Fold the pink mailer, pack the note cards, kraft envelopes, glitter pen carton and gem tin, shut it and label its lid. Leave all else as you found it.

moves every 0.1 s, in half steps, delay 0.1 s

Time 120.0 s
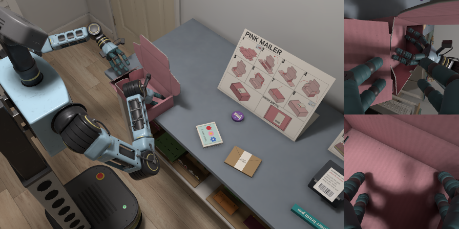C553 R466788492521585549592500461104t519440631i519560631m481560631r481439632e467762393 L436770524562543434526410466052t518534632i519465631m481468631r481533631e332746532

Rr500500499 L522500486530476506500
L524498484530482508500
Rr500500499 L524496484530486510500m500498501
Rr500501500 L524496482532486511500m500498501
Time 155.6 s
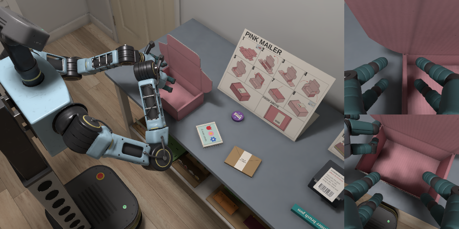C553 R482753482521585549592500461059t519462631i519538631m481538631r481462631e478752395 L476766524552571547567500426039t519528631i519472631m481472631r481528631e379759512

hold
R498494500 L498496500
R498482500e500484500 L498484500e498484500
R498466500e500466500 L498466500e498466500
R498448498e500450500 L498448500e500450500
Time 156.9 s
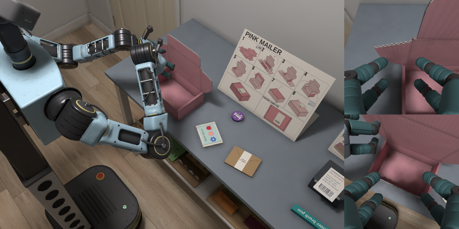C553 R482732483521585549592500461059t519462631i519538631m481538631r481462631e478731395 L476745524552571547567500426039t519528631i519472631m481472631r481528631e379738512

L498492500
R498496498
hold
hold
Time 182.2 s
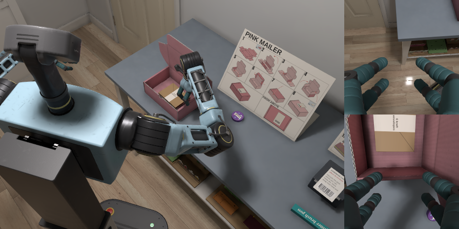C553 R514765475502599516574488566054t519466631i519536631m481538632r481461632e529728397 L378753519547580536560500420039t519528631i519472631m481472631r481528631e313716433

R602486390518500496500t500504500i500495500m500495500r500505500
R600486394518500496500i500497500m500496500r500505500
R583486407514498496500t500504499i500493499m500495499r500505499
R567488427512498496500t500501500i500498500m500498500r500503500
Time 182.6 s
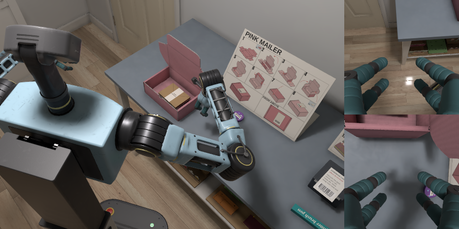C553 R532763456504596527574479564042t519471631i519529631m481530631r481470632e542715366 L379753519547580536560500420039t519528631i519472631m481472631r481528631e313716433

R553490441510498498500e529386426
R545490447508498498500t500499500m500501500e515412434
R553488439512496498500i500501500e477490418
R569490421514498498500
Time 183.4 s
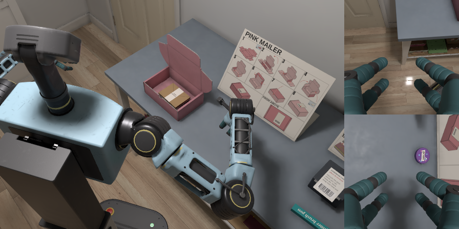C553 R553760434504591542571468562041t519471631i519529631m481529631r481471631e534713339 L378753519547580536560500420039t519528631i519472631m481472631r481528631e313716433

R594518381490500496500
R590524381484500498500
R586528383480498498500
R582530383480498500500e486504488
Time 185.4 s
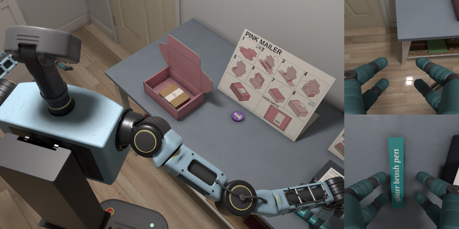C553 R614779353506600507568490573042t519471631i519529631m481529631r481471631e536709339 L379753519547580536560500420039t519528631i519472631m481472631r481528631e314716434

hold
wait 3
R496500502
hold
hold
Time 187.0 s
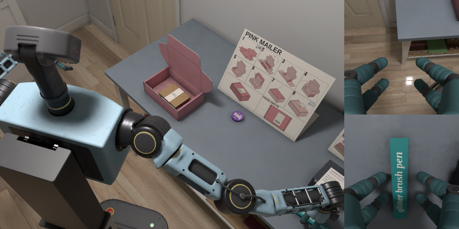C553 R613787354506600507568490573042t519471631i519529631m481529631r481471631e536713342 L379753519547581536560500420039t519528631i519472631m481472631r481528631e314716434

hold
hold
Rt500506500i500494500m500494500r500505500
Rt500512500i500488500m500488500r500511500
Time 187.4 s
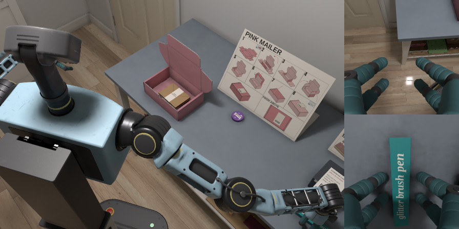C553 R613790353507600507568490573042t519471631i519529631m481529631r481471631e536713343 L379753519547581536560500420039t519528631i519472631m481472631r481528631e314716434

Rt500512500i500488500m500488500r500511500
Rt500502500i500498499m500498499r500505500
Rt500503499i500494498m500495498r500505499
Rt500506497i500489496m500490496r500508497
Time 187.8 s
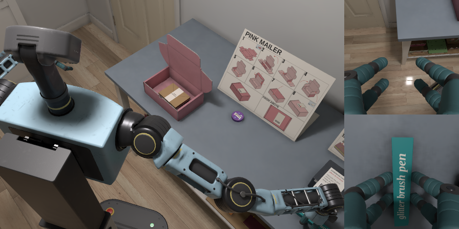C553 R613790353507600507568490573024t519481631i519521632m481520631r481480631e536713343 L379753519547580536560500420039t519528631i519472631m481472631r481528631e314716434

Rt500506498i500490497m500490497
Rm500492498
hold
hold
R498488500
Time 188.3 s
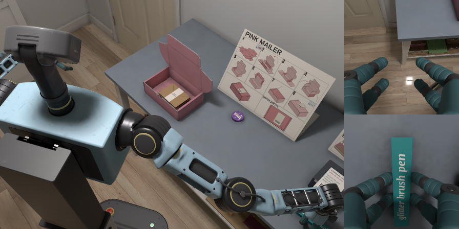C553 R613790353507600507568490573022t519481630i519519631m481519630r481481630e536713343 L379753519547581536560500420039t519528631i519472631m481472631r481528631e314716434

R498474500
R498452498e496478474
R494436504
R469444534
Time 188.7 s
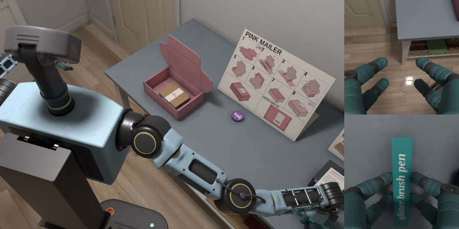C553 R613786353507600507568490573022t519481630i519519631m481519630r481481630e536712341 L379753519547581536560500420039t519528631i519472631m481472631r481528631e314716434

R441460567500502500500
R421476593
R410482605
R406486609e466530481
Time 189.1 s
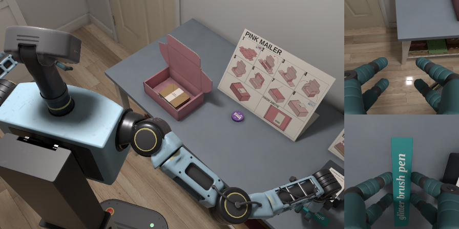C553 R606779362507600506568490572022t519481630i519519631m481519630r481481630e531711333 L379753519547581536560500420039t519528631i519472631m481472631r481528631e314716434

R406488611502502502500e472532492
R406488611
R408488611502502502500
R408488611502502502500
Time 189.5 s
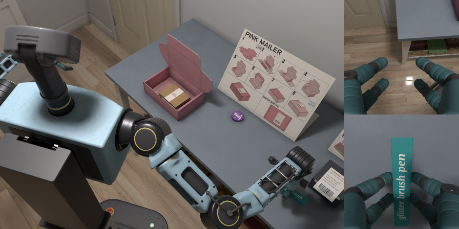C553 R591777380507600506569490572022t519481630i519519631m481519630r481481630e526715331 L379753519547581536560500420039t519528631i519472631m481472631r481528631e314716434

R408488611
R406488613502502500500
R406488611502502500500
R406488613
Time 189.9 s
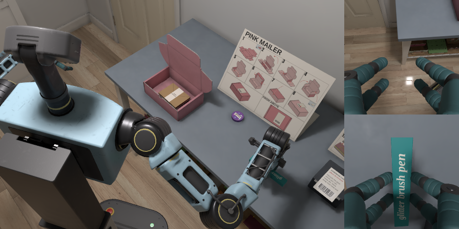C553 R577775398507600506570491571022t519481630i519519631m481519630r481481630e527717333 L379753519547581536560500420039t519528631i519472631m481472631r481528631e314716434

R408486611502502502500e539494549
R408486611
R408486611502502502500
R408488611
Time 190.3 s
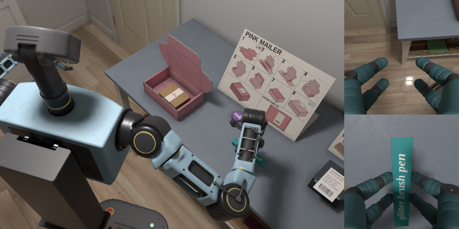C553 R562773416508600506571490570022t519481630i519519631m481519630r481481630e533717340 L379753519547581536560500420039t519528631i519472631m481472631r481528631e314716434

R410488609
R410486609502502502500
R412486607
R410486609502502500500
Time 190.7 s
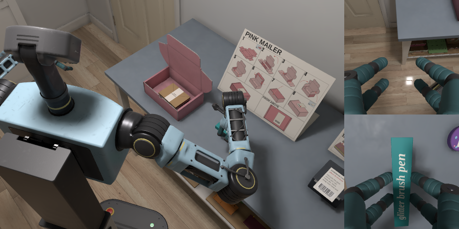C553 R547772434507600506572491569022t519481630i519519631m481519630r481481630e539716354 L379753519547581536560500420039t519528631i519472631m481472631r481528631e313716434

R410486611502502500500
R408484613
R408484613
R408484613502500500500
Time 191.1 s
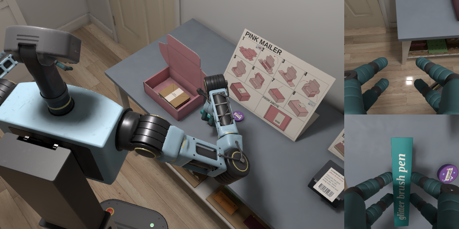C553 R531770454507600506573491568022t519481630i519519631m481519630r481481630e535727378 L379753519547581536560500420039t519528631i519472631m481472631r481528631e313716433

R408484611
R408484609502502500500
R408486609
R408486609
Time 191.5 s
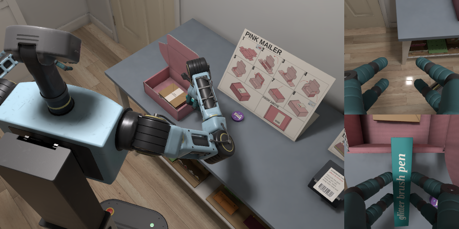C553 R516768472507600505573491567022t519481630i519519631m481519630r481481630e525731398 L378753519547581536560500420039t519528631i519472631m481472631r481528631e313716433

R408486607
R412486603502502500500
R420488595
R435490577
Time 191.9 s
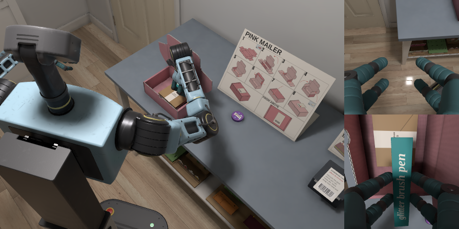C553 R503766488507600505574491567022t519481630i519519631m481519630r481481630e516729412 L378753519547581536560500420039t519528631i519472631m481472631r481528631e313716433

R451492557
R471496534
hold
hold
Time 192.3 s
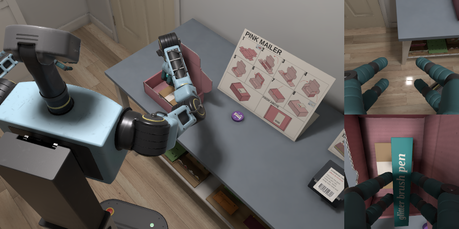C553 R494765499507600505574491566022t519481630i519519631m481519630r481481630e507724422 L378753519547580536560500420039t519528631i519472631m481472631r481528631e313716433

hold
R502500498502500500500
hold
R502510496
R502530496
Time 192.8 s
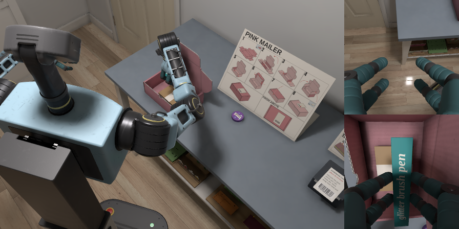C553 R494765500507600506574490566022t519481630i519519631m481519630r481481630e507724423 L378753519547580536560500420039t519528631i519472631m481472631r481528631e313716433

R502548496
R500560498
R500564498
R500564498
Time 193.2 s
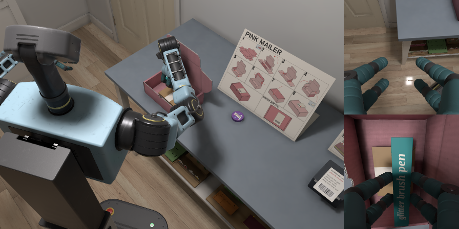C553 R494773500507600506574490566022t519481630i519519631m481519630r481481630e506726422 L378753519547580536560500420039t519528631i519472631m481472631r481528631e313716433

R502558496
R502548496
R502532496t500502500i500496499m500496499r500504499
Rt500501500i500501500m500501500r500501500
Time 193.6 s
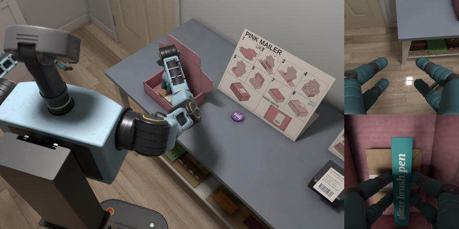C553 R494781500507600506574490566022t519481630i519519631m481519630r481481630e504728421 L378753519547580536560500420039t519528631i519472631m481472631r481528631e313716433

R500506498t500498500i500502500m500502500r500498500
Rt500497500i500504500m500504500r500496500
hold
Rt500498500r500499500
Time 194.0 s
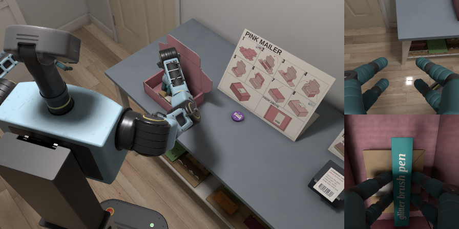C553 R494783500507600507574490566026t519479631i519522631m481521631r481479631e504728421 L378753519547580536560500420039t519528631i519472631m481472631r481528631e313716433

Rt500498500r500499500
Rt500498500i500501500m500501500r500499500
Rt500495500i500504500m500504500r500496500
R502494496
hold
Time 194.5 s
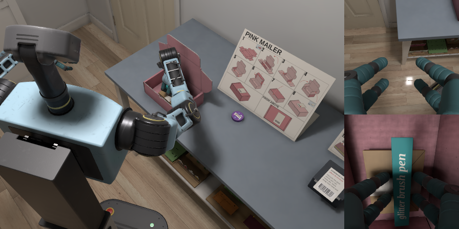C553 R494783500507600507574490566035t519474631i519525631m481525631r481475631e504728421 L378753519547580536560500420039t519528631i519472631m481472631r481528631e313716433

Rr500498500
hold
R500498498m500501500
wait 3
R502498498
R504498496
hold
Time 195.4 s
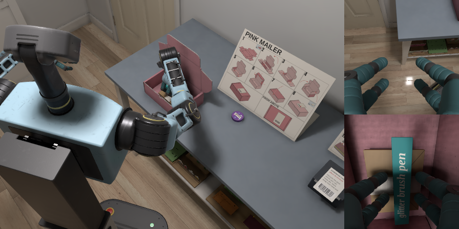C553 R494783500507600507574490566039t519472631i519527631m481527631r481473631e504728421 L378753519547580536560500420039t519528631i519472631m481472631r481528631e313716433

hold
hold
hold
R502470498
R502442498e514482508
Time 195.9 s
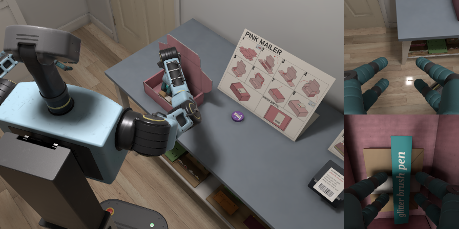C553 R494783500507600507574490566039t519472631i519527631m481527631r481473631e504728420 L378753519547580536560500420039t519528631i519472631m481472631r481528631e313716433

R500420498
R498418492500502502500
R489446466502516516500
R479476436504530530500
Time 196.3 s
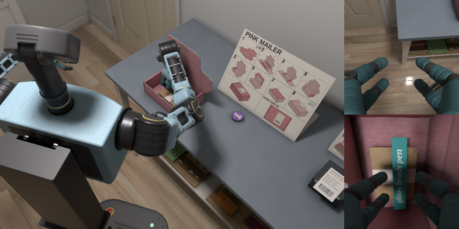C553 R494772499507600507574490566039t519472631i519527631m481528631r481473631e507726421 L378753519547580536560500420039t519528631i519472631m481472631r481528631e313716433

R479496410503544540500
R490498394501552542500
R506492384499558540500
R522486380499562536500e530550378
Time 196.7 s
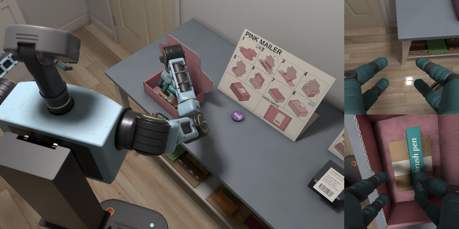C553 R490769488490599510587504550039t519472631i519527631m481528631r481473631e511734410 L378753519547580536560500420039t519528631i519472631m481472631r481528631e313716433

R546484383498564528500e546528377
R568484391498564520500e550512381
R591490415496560510500
R609496444496556502500t500494500i500507500m500506500r500493500
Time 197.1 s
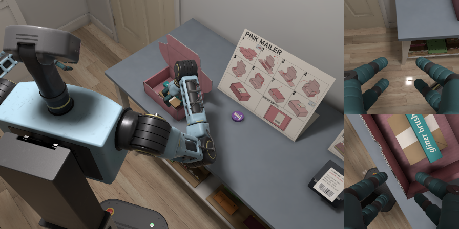C553 R496767470478596516597519517039t519472631i519527631m481528631r481473631e517740390 L378753519547580536560500420039t519528631i519472631m481472631r481528631e313716433

R622506472496548496500t500487500i500513500m500513500r500487500
R628514494496540492500
R630520508496532488500
R630524516496526486500
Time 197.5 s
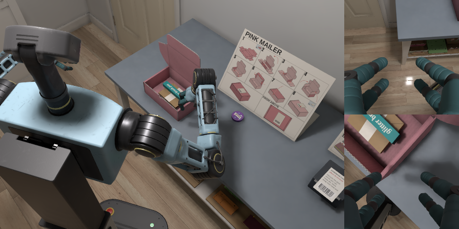C553 R514767464483596520597520489059t519462631i519537631m481537631r481463631e522739380 L378753519547580536560500420039t519528631i519472631m481472631r481528631e313716433

R630526518496522484500
R630530518496520484500
R630532516494516484500
R626536512492512484500
